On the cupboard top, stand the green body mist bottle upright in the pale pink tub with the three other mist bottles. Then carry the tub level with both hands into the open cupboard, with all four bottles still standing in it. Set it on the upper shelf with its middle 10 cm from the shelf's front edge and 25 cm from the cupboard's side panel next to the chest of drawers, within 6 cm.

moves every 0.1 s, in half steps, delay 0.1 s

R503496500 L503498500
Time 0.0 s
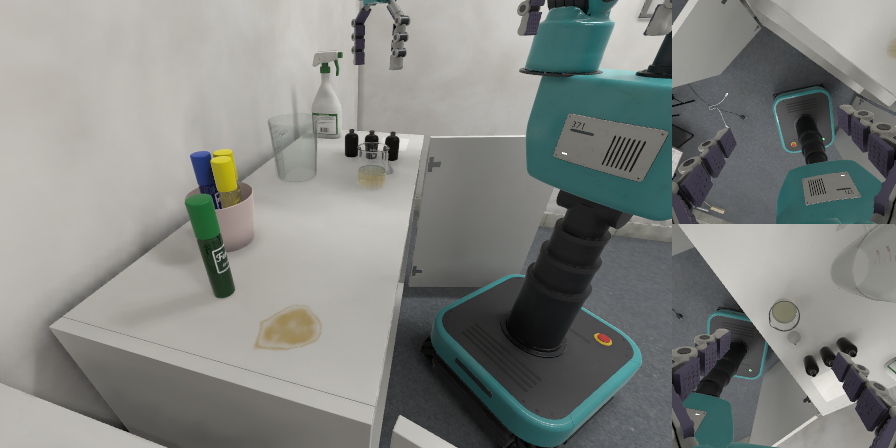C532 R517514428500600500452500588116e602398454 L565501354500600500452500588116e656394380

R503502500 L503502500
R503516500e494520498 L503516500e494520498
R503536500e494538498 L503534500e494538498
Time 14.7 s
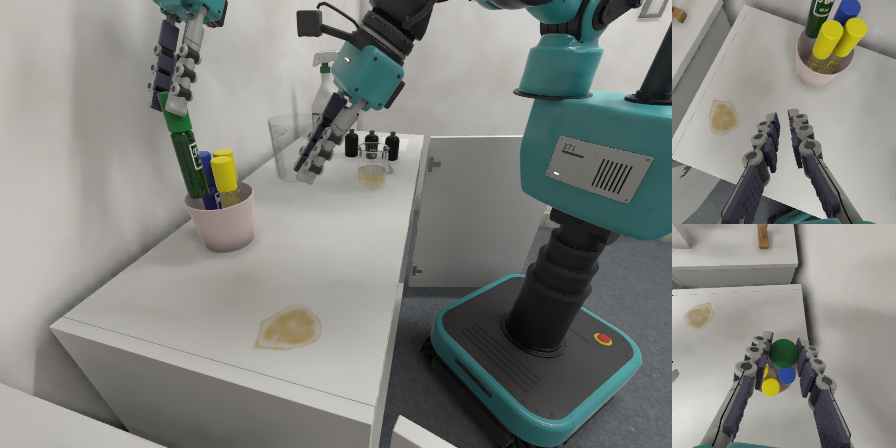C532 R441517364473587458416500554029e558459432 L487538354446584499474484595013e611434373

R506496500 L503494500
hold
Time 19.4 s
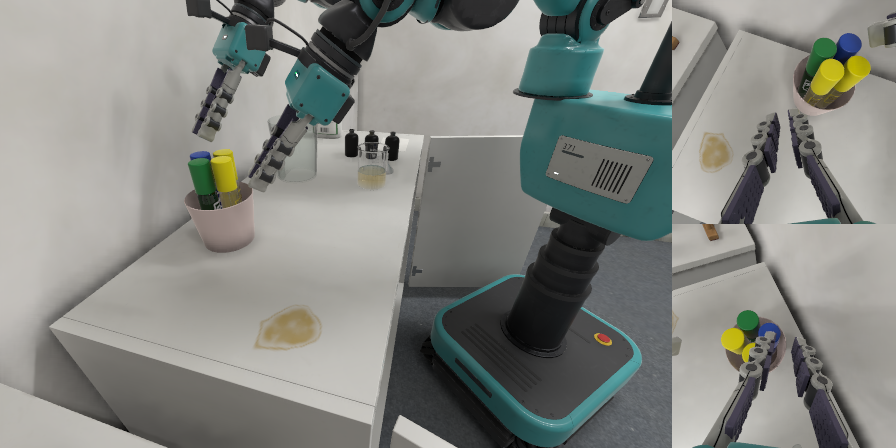C532 R443533386452579462443505582014e566440441 L468541355440580500477483596013e601448372

R526562543484544500500 L442516498499502510500
R523560522487540497500 L450518500499502510500
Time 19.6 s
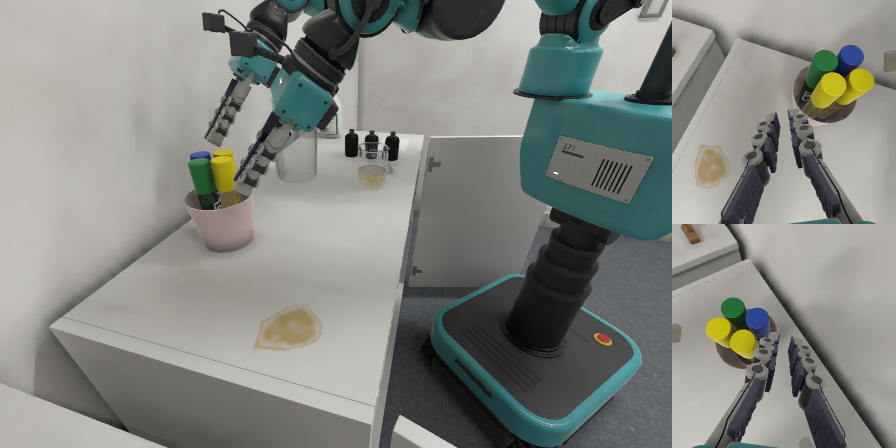C532 R445538391447577465454509588014e566439442 L463543355438578500478482596013e599452372

R517552504490536497500 L463518500498502509500
R510538498493526496500 L476516501
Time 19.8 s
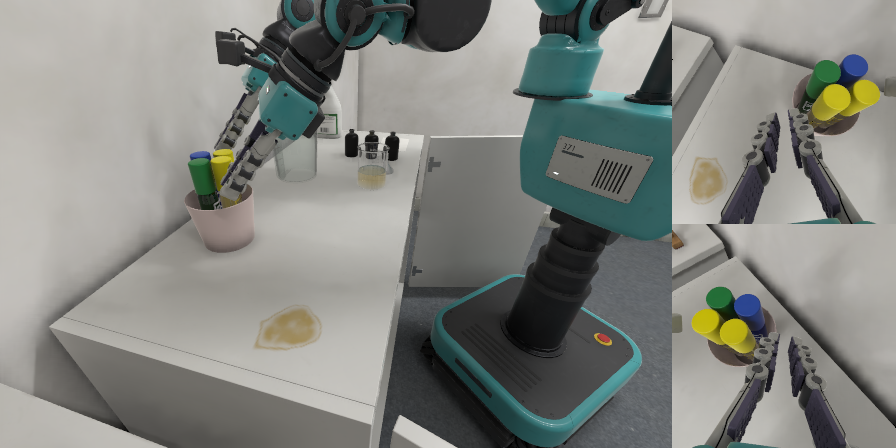C532 R447544392444576468466513593014e566440441 L458545355436577500479482596013e597457372

R505524494494518498500 L484512500499502504500
R503512497 L493506499
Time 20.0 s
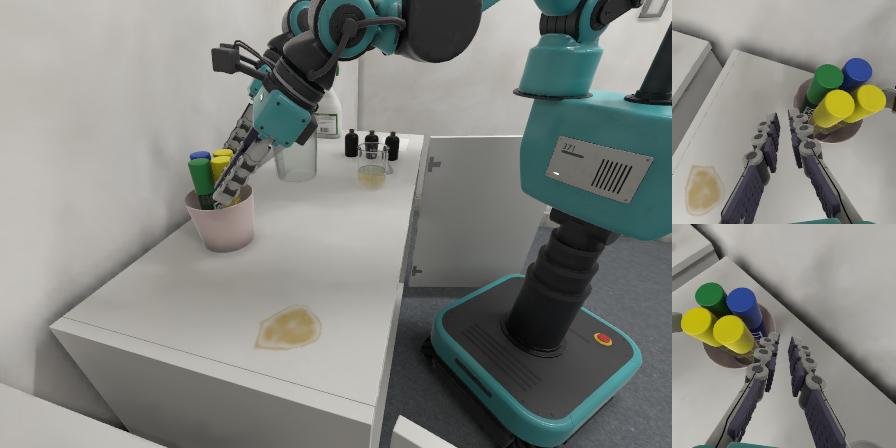C532 R447546392443576470470515594014e565442440 L457546355435576500480482596013e596459372

hold
hold
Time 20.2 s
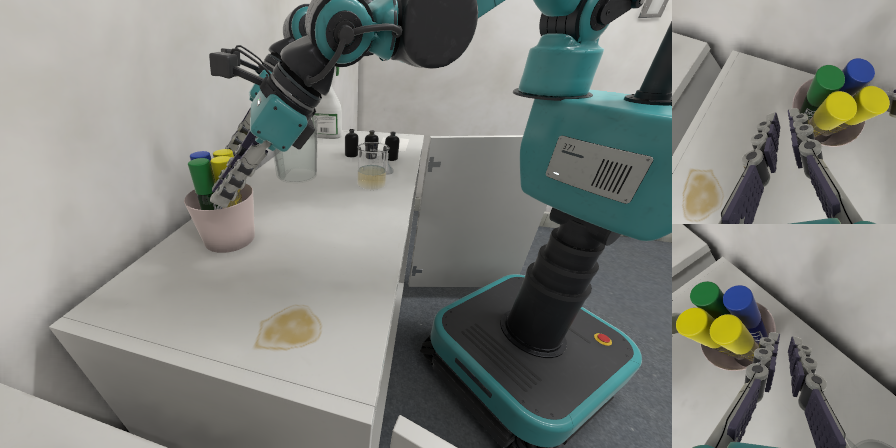C532 R447547391442576470471515595014e565442440 L456547355435576501480482596013e595460372

hold
R494496485502498501500 L492498509500498500500
R486500473502496501500 L480502517500496500500
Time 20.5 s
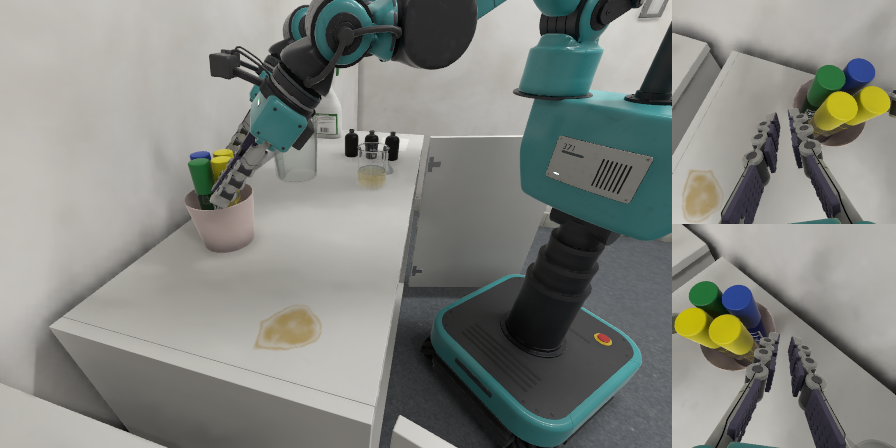C532 R447547391442576470471515595014e565442439 L456547355435576501480482596013e595460372

R483512465500494500500 L475516523500494500500
R485526469 L476528522
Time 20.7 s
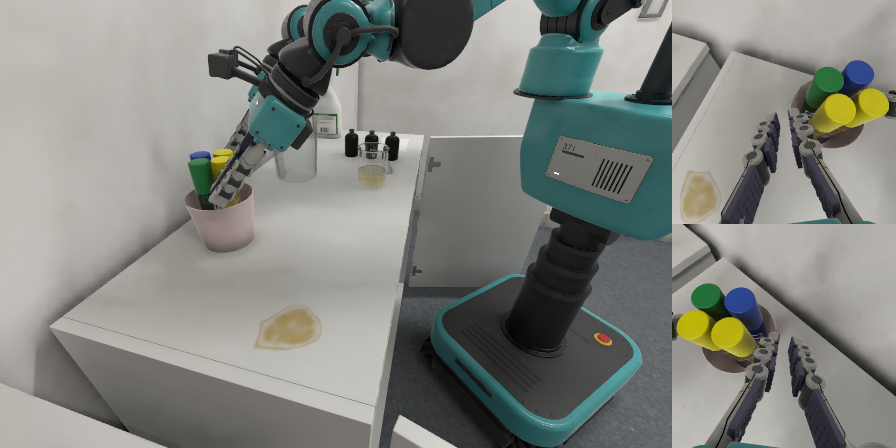C532 R445548388443576469470515594014e564445438 L454548357435576500479482596013e594463373

R491534477500496500500 L486536517502496501500
R498534487 L494534508
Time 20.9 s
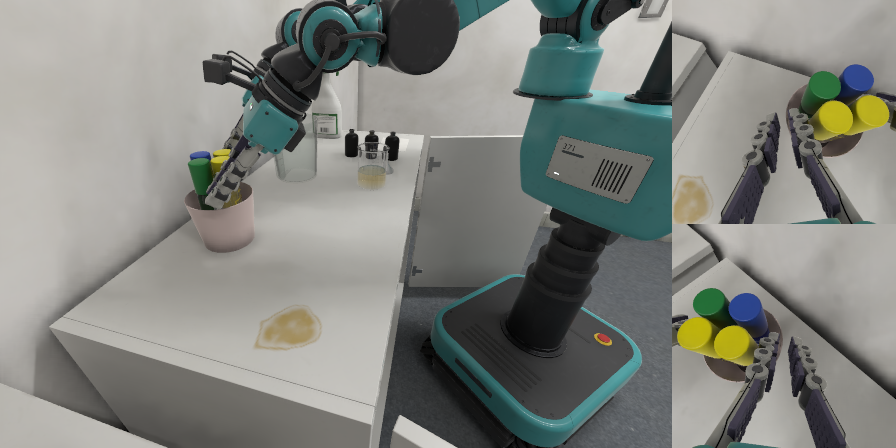C532 R444550386443576469469515594014e562448437 L452550358435576499478482596013e592467374

R502530494 L500530503
R503524497 L502524501
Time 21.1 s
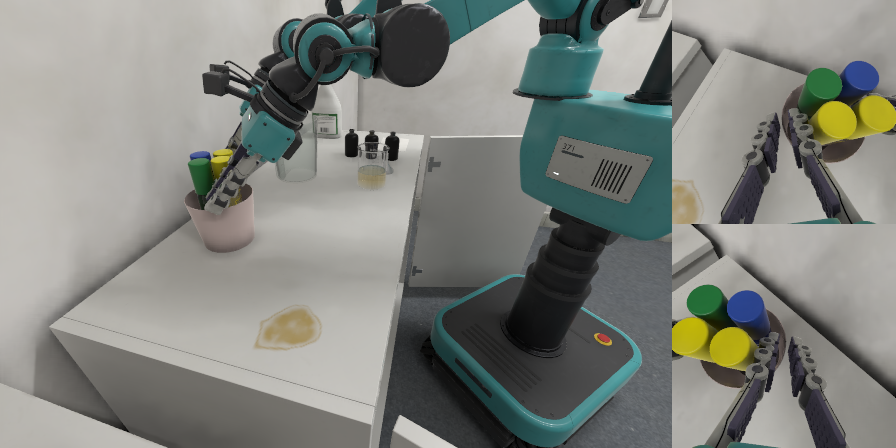C532 R444553385444576469468515594014e561450436 L452553359435576499477482596013e592469374

R503516497 L502514501
L503506500
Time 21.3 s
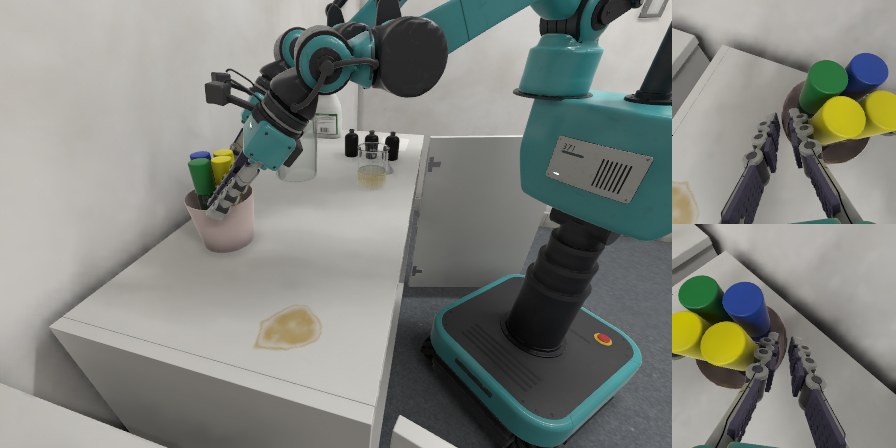C532 R444556385443576468468515594014e560451436 L451556359435576499477482596013e591470374

L503500500
R504496498500500500486 L503496500500500500487
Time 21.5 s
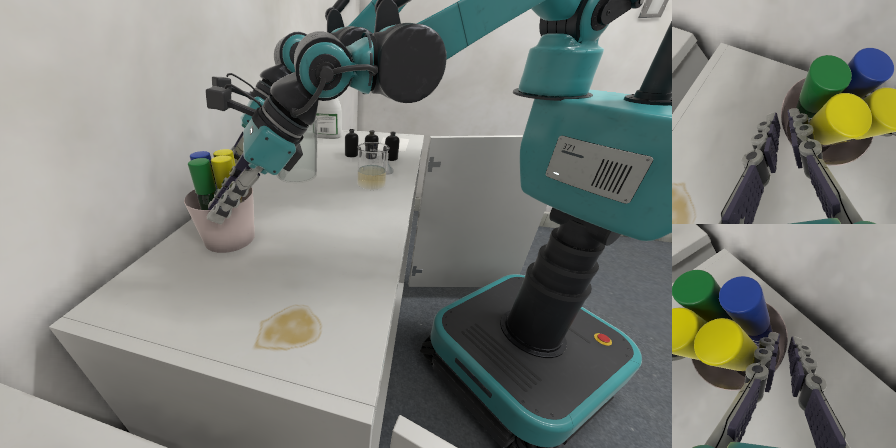C532 R444557385443576468468515594014e560451436 L451556359435576499477482596013e591470374

L503496500
hold
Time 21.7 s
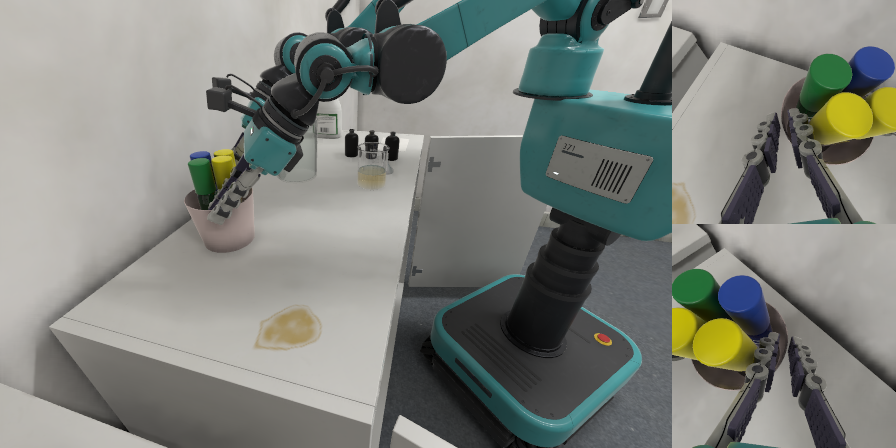C532 R444557385444576468468515594012e560451436 L451556359435576499477482596008e591471374

hold
hold
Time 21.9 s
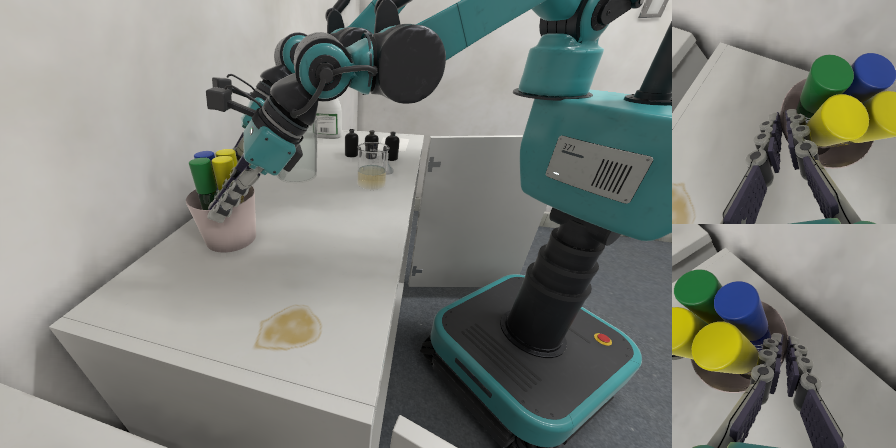C532 R444557385444576468467515593006e560451436 L451556359435576499477482596007e591471374

hold
R508486499 L511486496
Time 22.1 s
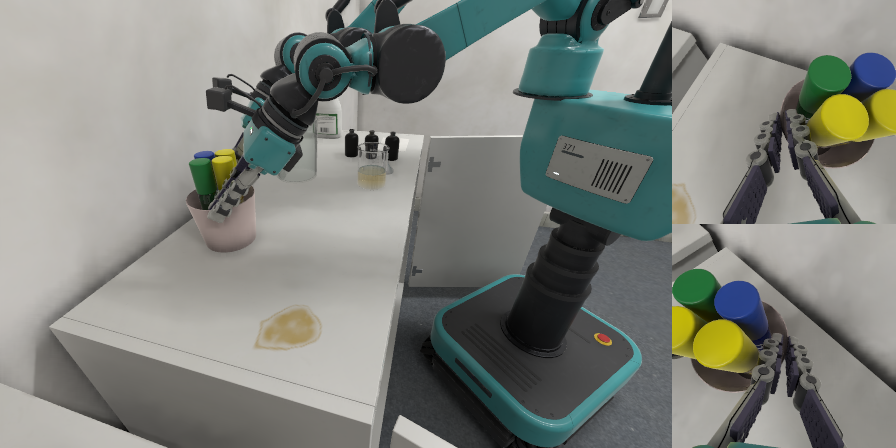C532 R444557385444576468467515593005e560451436 L451556359435576499478482596007e591471374

R518478497500504500500 L519478493500500500500
R539468491500506500500 L539468485502502501500
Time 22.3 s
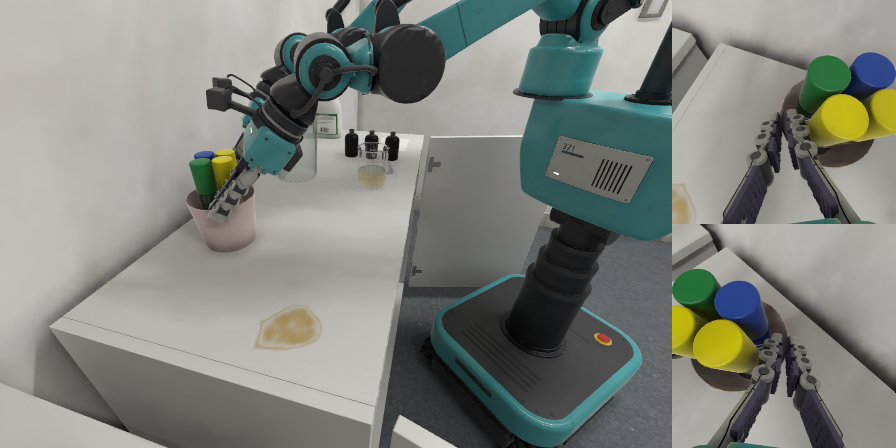C532 R444556385444576468467514593005e561450436 L452556359435576499478482596007e592469374

R563464485500510500500 L559464479502504501500
R587464477497512500500 L581464472502506501500
